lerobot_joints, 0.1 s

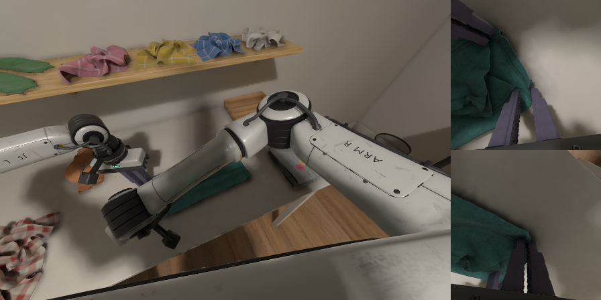R joints 83 -14 -106 99 -122 72 81, 320 192 799, 31 26 -92, -64 77 0, 5. L joints 80 54 -95 108 -97 77 50, 431 231 795, 0 -7 -100, 8 99 -7, 18. Torso joints 321. Base. Head -9 51. Camera 144 -12 1284, 62 -10 -77, -15 -99 0
{"right_j1.pos": 83.3, "right_j2.pos": -13.9, "right_j3.pos": -105.6, "right_j4.pos": 98.5, "right_j5.pos": -122.5, "right_j6.pos": 72.0, "right_j7.pos": 81.0, "right_grip.pos": 4, "left_j1.pos": 80.1, "left_j2.pos": 53.6, "left_j3.pos": -94.7, "left_j4.pos": 107.5, "left_j5.pos": -97.2, "left_j6.pos": 76.7, "left_j7.pos": 50.1, "left_grip.pos": 14, "t1.pos": 320.8, "forward.pos": 0.0, "left.pos": 0.0, "turn_left.pos": 0.0, "pan.pos": -8.8, "tilt.pos": 50.8}

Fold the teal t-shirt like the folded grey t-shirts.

{"right_j1.pos": 83.1, "right_j2.pos": -13.8, "right_j3.pos": -105.9, "right_j4.pos": 98.1, "right_j5.pos": -122.3, "right_j6.pos": 71.9, "right_j7.pos": 80.7, "right_grip.pos": 5, "left_j1.pos": 80.0, "left_j2.pos": 52.5, "left_j3.pos": -94.9, "left_j4.pos": 107.0, "left_j5.pos": -97.3, "left_j6.pos": 77.2, "left_j7.pos": 50.7, "left_grip.pos": 11, "t1.pos": 320.2, "forward.pos": -0.1, "left.pos": 0.1, "turn_left.pos": 0.0, "pan.pos": -8.8, "tilt.pos": 50.8}
